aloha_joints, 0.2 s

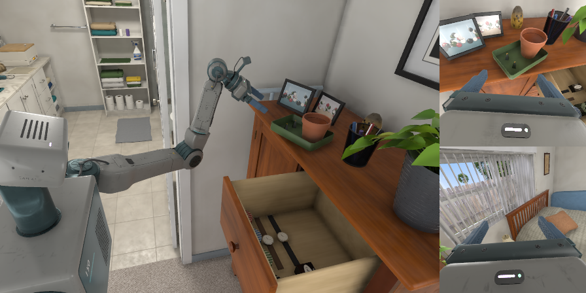R joints 42 116 128 52 -83 -102, 393 -570 1577, 70 -71 -7, -72 -69 -12, 110. L joints 75 26 91 -139 109 -5, 708 382 1464, 80 -23 -55, -29 -96 -1, 110. Torso joints 816. Camera 299 -451 1848, 24 80 -54, 96 -26 5
[1.302, 0.462, 1.582, -2.430, 1.902, -0.085, 1.00, 0.725, 2.032, 2.236, 0.900, -1.451, -1.786, 1.00, 0.816]

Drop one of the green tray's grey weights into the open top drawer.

[1.373, 0.354, 1.405, -2.593, 1.921, -0.151, 0.64, 0.725, 2.029, 2.235, 0.899, -1.452, -1.787, 1.00, 0.816]
